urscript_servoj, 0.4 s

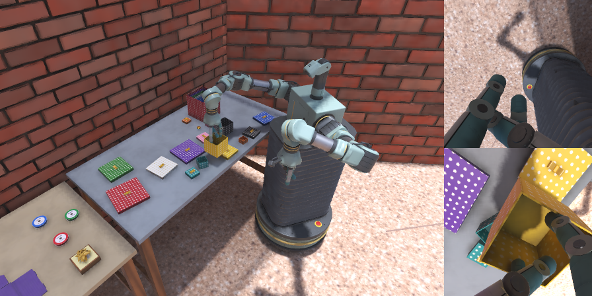R joints 107 13 -94 65 -115 118 68, 583 -63 985, 0 0 -100, -56 83 0, 61, tips 0 34 130, 35 21 157, -36 21 156. L joints 143 64 -117 97 -119 140 -68, 402 422 1085, 0 0 -100, 69 -72 0, 32, tips 0 -34 130, 16 -14 157, -15 -7 155. Torso joints 257. Base. Camera 887 1141 1936, -22 -73 -64, -96 29 -1
servoj([1.8646, 0.2207, -1.6468, 1.1376, -2.0011, 2.0635, 1.1951]) # right
rq_move(145) # right
set_thumb([0.000, 0.034, 0.130]) # right
set_index([0.035, 0.021, 0.157]) # right
set_middle([-0.036, 0.021, 0.156]) # right
servoj([2.5015, 1.1132, -2.0454, 1.6896, -2.0803, 2.4370, -1.1890]) # left
rq_move(198) # left
set_thumb([0.000, -0.034, 0.130]) # left
set_index([0.016, -0.014, 0.157]) # left
set_middle([-0.015, -0.007, 0.155]) # left
set_torso([0.257])
set_base([0.000, 0.000, 0.0000])

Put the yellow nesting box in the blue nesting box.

servoj([1.9473, 0.4219, -1.6899, 1.2510, -1.9792, 2.1131, 1.0780]) # right
rq_move(102) # right
set_index([0.054, 0.022, 0.155]) # right
set_middle([-0.056, 0.023, 0.154]) # right
rq_move(197) # left
set_thumb([0.000, -0.033, 0.130]) # left
set_middle([-0.015, -0.008, 0.155]) # left
set_base([0.000, 0.000, -0.0002])
